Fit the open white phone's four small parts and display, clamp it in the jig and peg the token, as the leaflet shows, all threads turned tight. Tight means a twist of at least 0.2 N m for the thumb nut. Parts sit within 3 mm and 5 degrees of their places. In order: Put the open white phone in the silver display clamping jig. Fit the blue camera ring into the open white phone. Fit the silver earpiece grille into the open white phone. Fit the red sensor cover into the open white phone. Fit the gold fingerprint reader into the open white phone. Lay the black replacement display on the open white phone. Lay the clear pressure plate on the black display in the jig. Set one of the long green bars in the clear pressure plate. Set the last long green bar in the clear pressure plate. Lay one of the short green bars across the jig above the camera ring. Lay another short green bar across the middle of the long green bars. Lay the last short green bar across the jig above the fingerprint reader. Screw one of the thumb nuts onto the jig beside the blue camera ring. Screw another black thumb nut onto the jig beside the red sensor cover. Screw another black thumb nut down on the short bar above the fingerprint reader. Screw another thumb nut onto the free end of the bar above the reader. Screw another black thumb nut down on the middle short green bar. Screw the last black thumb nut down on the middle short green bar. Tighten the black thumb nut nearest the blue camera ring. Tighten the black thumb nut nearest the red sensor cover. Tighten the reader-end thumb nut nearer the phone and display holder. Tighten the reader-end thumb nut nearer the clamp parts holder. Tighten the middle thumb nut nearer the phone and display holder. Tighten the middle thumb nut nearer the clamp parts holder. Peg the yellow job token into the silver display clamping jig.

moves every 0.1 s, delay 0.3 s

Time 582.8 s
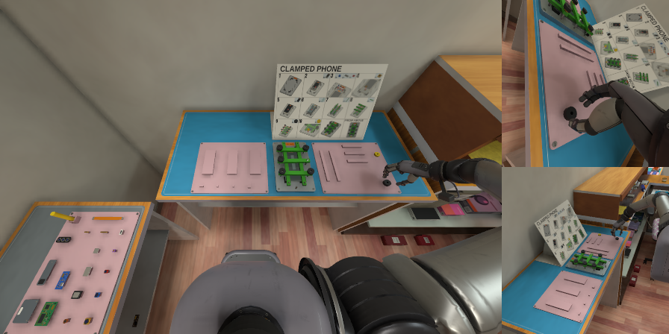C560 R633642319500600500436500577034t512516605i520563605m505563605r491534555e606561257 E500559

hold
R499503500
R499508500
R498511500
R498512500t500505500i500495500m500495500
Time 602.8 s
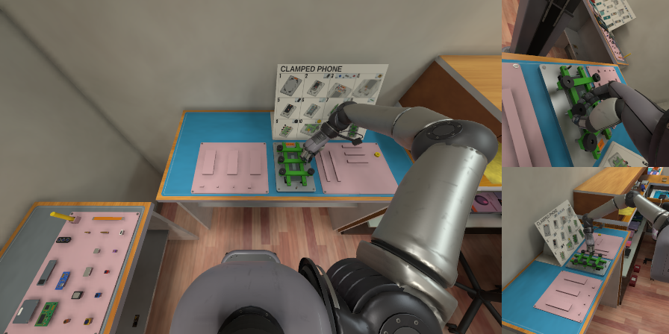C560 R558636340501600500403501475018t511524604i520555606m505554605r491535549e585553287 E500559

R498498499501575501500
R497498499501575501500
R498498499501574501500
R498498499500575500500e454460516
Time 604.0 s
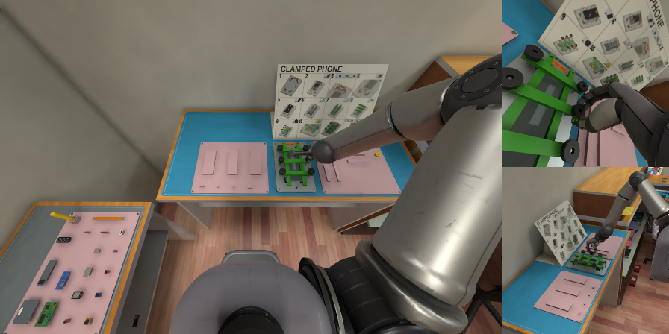C560 R558636340500600500538500593021t511521605i520555605m505554606r491536547e565526285 E500559

R499499499500435500500t501498500m500504500r500499502
R499499499500434500500i500502500r500499504
R500500498500434499500r500499504
R501500498501434499500i500501500r500499505e532540493
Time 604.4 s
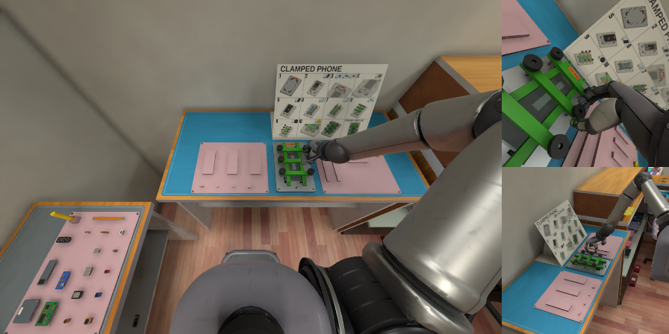C560 R557636341499600500480500598029t512518604i520559605m505559605r491536548e580531278 E500559

R501500498501434499500i500501500
R501500499500434500500r500499503
R500499499500434500500
R500499499499434500500
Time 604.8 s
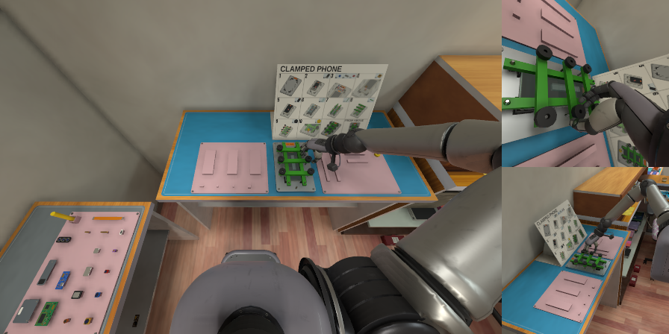C559 R557636341501600500419500559030t512518604i520560605m505560605r491534554e591543275 E500559

R499499498499434501500
R498499498499433501500
R498499498499433501500
R498499499499434500500
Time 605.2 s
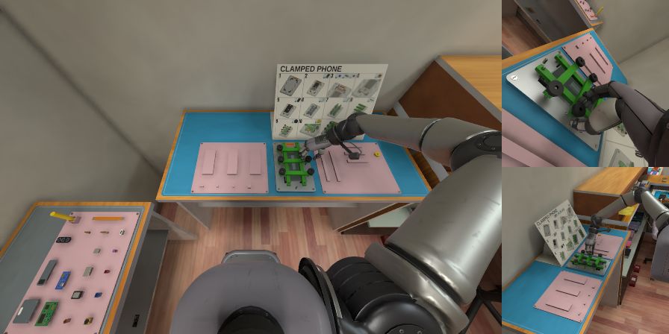C560 R558636340501600501401501489030t512518604i520560605m505560605r491533555e588553284 E500559

R498499499500434500500t501505500i500495500m500495500
R498499499500434500500
R498499499500445500500t500505500i500495500m500495500
R499499499499465500500t500504500i500495500m500494500
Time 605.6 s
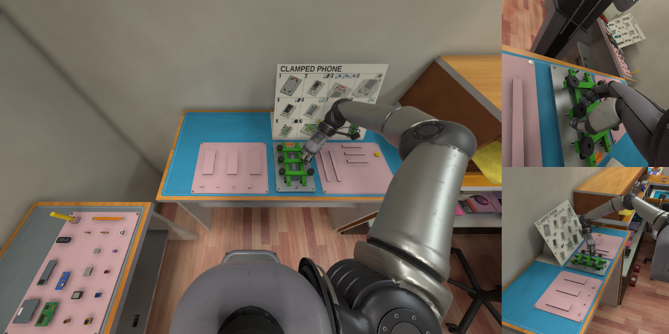C560 R558636340500600500435500424029t512518604i520560605m505559605r491533555e576558295 E500559

Rt500501500i500499500m500499500
R500499499t501506498i499497499m500498498
R500499499t501513496i499494498m500495497r500500498
Rt501511497
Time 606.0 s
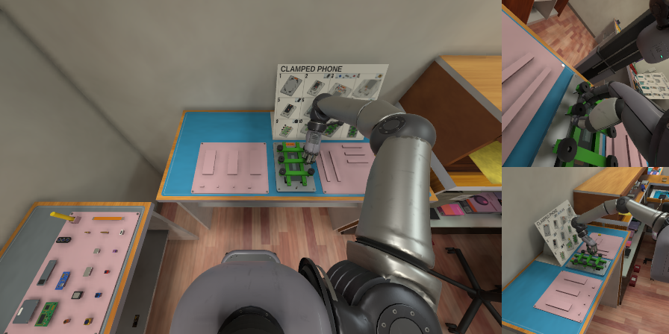C560 R558636340499600500478499402021t513522605i520556606m505555606r491533555e569559299 E500559

R499498499501504499500t501513497i499493498m500494498r500500497
R500498499501523499500t502514496i499492498m500493498
R500499499501545500500t502515495r500500498
R500499499500563500500t502516495i499491497m499492497r500500498
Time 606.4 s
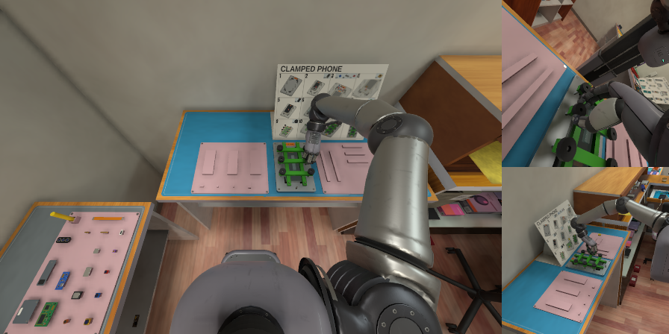C560 R558636340500600500476500403018t512524604i520555605m505554605r491533552e568559299 E500559

R500499499500571500500r500500498
R500498499500575501500
R499498499500576501500m500491497r500501498
R499498499500576501500
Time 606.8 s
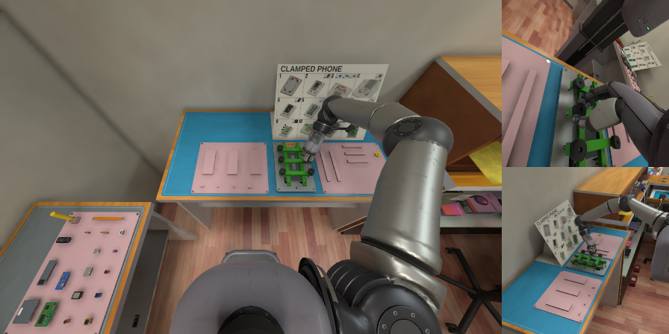C560 R558636340501600501429501430018t511525604i521555605m505554605r491533550e577558294 E500559

R499498499500576501500
R498498499500575501500t504515496r500501499
R498498499501575501500
R497498499501575501500
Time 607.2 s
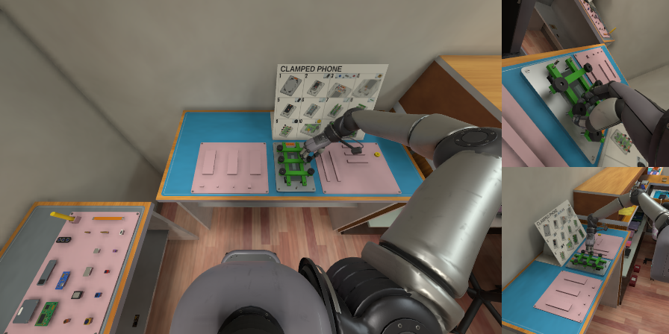C560 R558636340501600500400501506017t511525604i521555605m505554605r491534548e590551281 E500559

R498498499501575501500t503517495m500493497r500501499
R498498499500575501500
R499498499500575500500e441459524
R499498499500575499500
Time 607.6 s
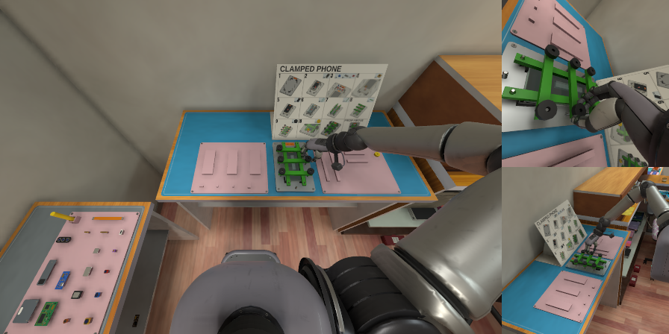C559 R557636341500600500446500584018t511523605i520553605m505553605r491536547e589539275 E500559

R500498499500568498500t504513496i499495499m499495498
R499498499500531498500t502505499i500498499m500498499
R499498499501489499500t500499500i500501500m500501500
R499498499501455500500t500498500i500502500m500502500
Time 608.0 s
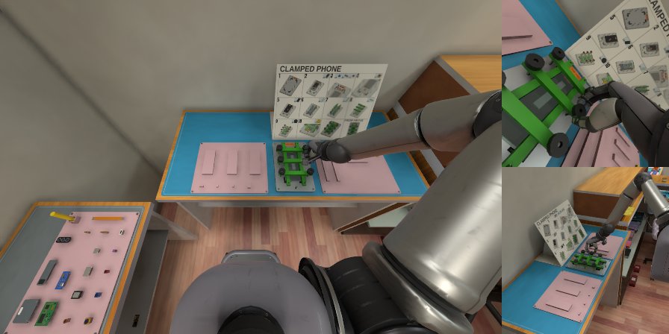C560 R557636340499600499516501599018t511523604i520554605m505553605r491536547e569527283 E500559

R499499499500439500500t500497500i500503500m500503500
R499500499500434500500t500496500i500504500m500504500
R499500499500434499500i500504500m500505500r500499504
R500500499500434499500t501498500e543543485
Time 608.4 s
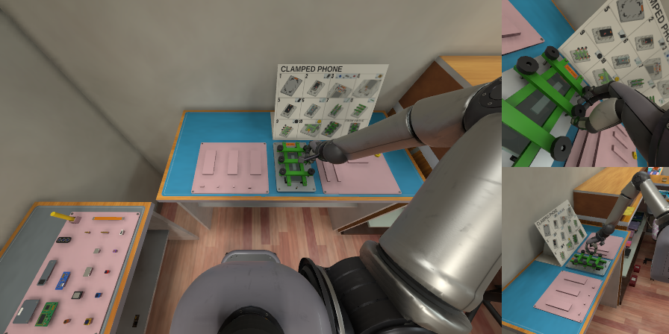C559 R557636341500600500489500599023t511520605i521556605m505556605r491536547e576530280 E500559

R502500499501434499500t501500500m500502500r500499504
R502499499500434500500r500499504
R501499499500434501500r500499504
R500499498500434501500t501500500
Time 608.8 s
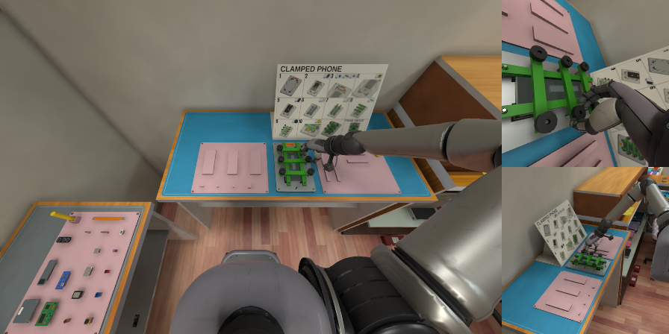C559 R557636341501600500419501559030t512518605i521560605m505561605r491535551e591543274 E500559

R499499498500434501500i499501501r500500502
R498499498499434500500
R498499499499433500500
R498499499499433500500
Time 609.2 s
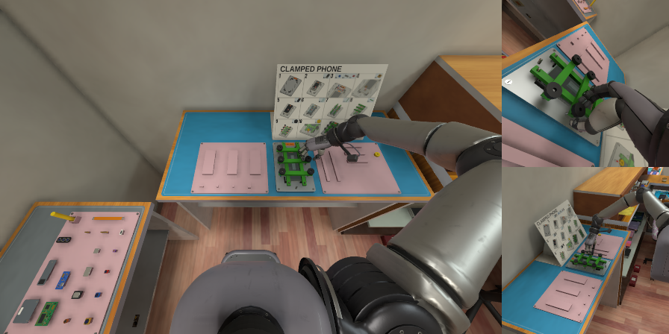C560 R558636340500600501400500498030t512518605i520560605m505561605r491534555e590553282 E500559

R498499499499434500500t500505500i500494500m500495500
R498499498500434500500t500506500i500493500
R498499498500437500500i500493500m500495500
R499499499499454500500t500505500i500498499m500494500
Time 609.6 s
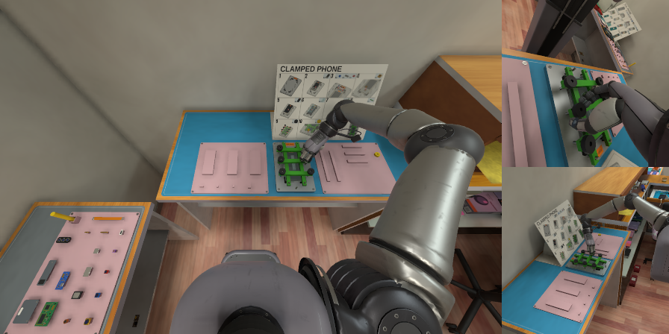C560 R558636340500600500435500424026t513520605i520558606m505558606r491534555e578559293 E500559

Rt499500500m500494500
Rt499505499i500495499m500498499
Rt500511496i499491498m500496497r500500498
Rt501513496i499491498m500495497
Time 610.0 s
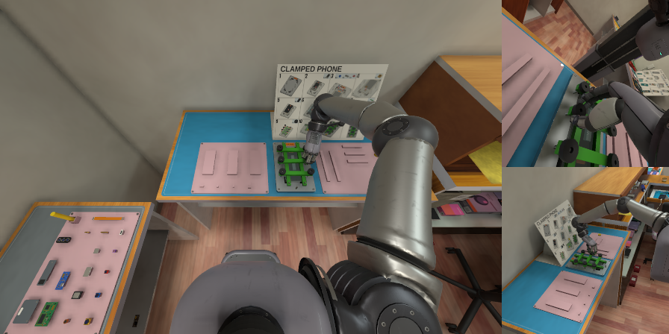C560 R558636340500600500478499402021t513522605i520556605m505555606r491534555e569560299 E500559

Rr500500498
R499499499501512500500t501513497i499491498r500500498
R499499499501534500500t502514496i498490497m500494497r500500498
R500499499501556500500t502512497i498492498m500495498r500500498
R500499499500569500500r500500498
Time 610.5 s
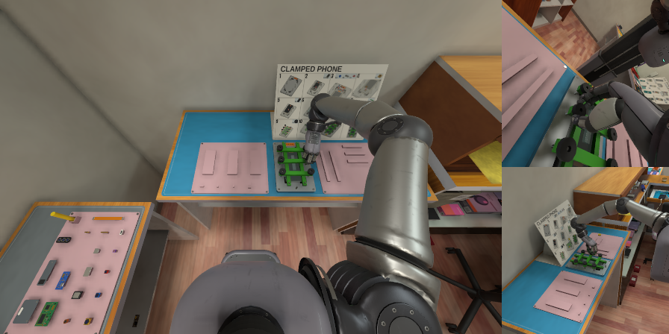C560 R558636340500600499478499402019t513523604i520554606m505555605r491534553e569560299 E500559

R499498499500573500500m499495498r500500498
R499498499500575501500t503514496i499491498m499493498r500501498
R499498500500575501500t503516495i499490497m499492497r500501498
R499498500500575501500t503517495i498489497r500501498
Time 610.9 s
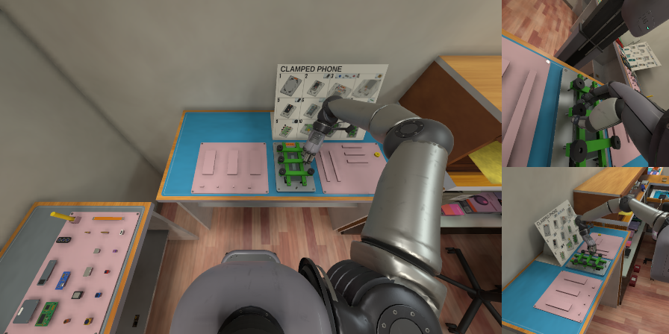C560 R558636340500600501428501430019t512523604i520554606m506555605r491534551e580558292 E500559

R499498500500575501500r500501498
R498498500501575501500i498489496
R497498500501575501500
R497498499501575501500
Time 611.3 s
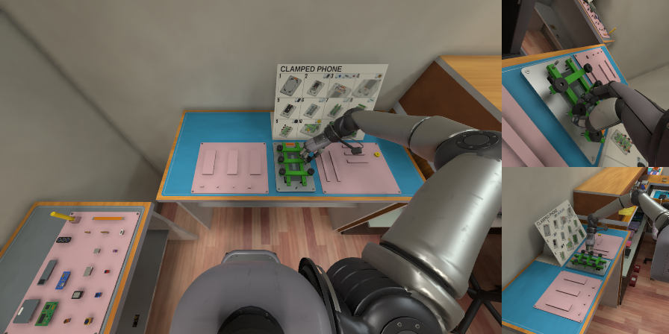C560 R558636340501600500401501516018t512524604i520554606m505554605r491536548e592551279 E500559

R498498500500575501500
R499498499500575500500e441451523
R500498500500575499500t505518495i498492498m500495498
R502498499500575498500t505519494m500494497
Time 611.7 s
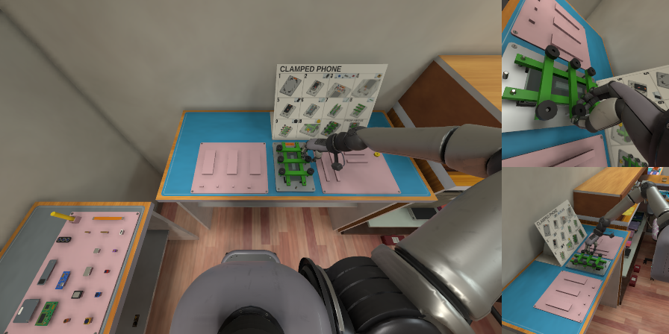C559 R556636340500600500438500578018t511522605i520552605m505553605r491536547e587538275 E500559

R502498499501552498500t503510498i499497499m500497499
R501498499501510498500t499499500i500499499m500499500
R500498499501470499500t498498500i500500499m500501500
R500499499500445500500t499497500i500502500m500502500
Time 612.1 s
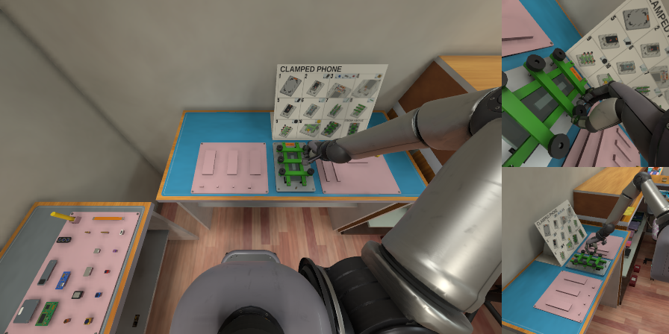C560 R557636340499600499516501599018t513523605i520553606m505554605r491536547e564526285 E500559

R500499498500436500500t499497500i500503500m500504500
R499500499500433500500t500496500i500506500m500505500r500499502
R499500499501433499500t500498500i500506500r500499504e555547477
R501500499501434499500i500504500r500499504
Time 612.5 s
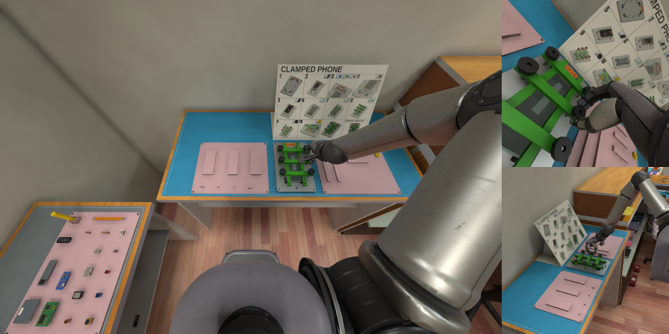C560 R557636341499600500490500599023t512520605i520555605m505556605r491536547e578531279 E500559

R502499499501434499500t501501500r500499505
R502499499500434500500m501501500r500499504
R501499498500434500500r500499503
R500499498499434501500r500500502
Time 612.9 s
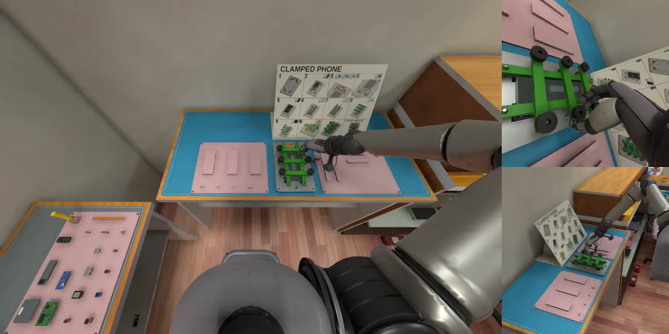C560 R557636341500600500425500566031t512517605i520560605m505560605r491535551e593545274 E500559

R499499498499434501500
R498499499499434501500
R498499499500434500500
R498499499500434500500
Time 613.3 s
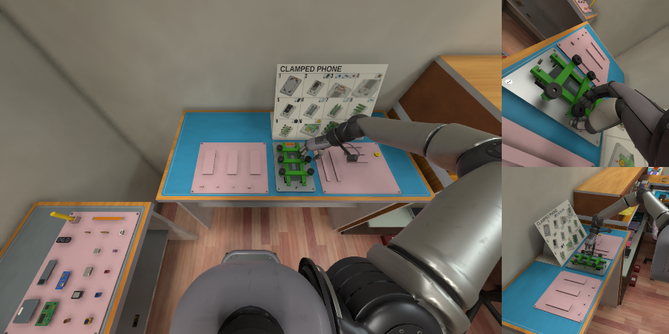C560 R558636340501600500400501498030t512518605i520560605m506561605r491534555e589555283 E500559

R498499498500434500500t500506500i500495500m500495500
R498499498499434500500
R498499499499445500500t500506500i500495500m500495500
R499498499499464500500t500505500i500495500m500495500
